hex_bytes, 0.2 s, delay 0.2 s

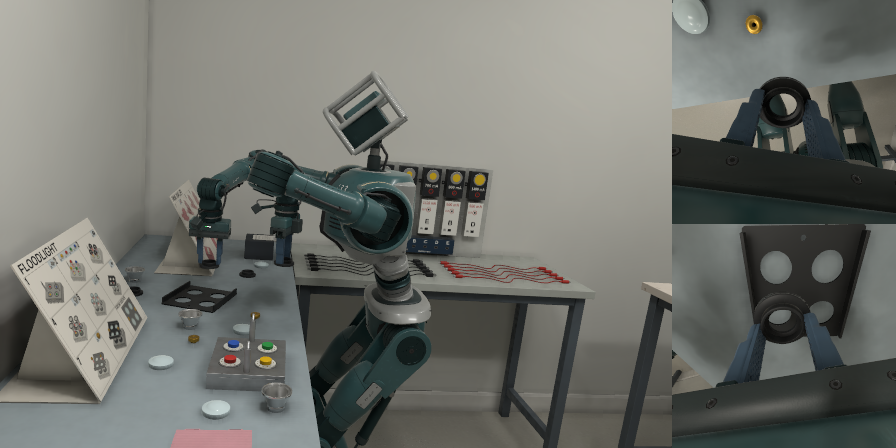R -327 443 1513, 1 100 10, -100 1 -1, 41. L -112 404 1461, 1 100 0, 27 0 96, 40. Base. Camera 574, 2 20 98, 100 -9 0

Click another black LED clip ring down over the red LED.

9B581C7EA800800800B7E800800800800800800B8F800800800
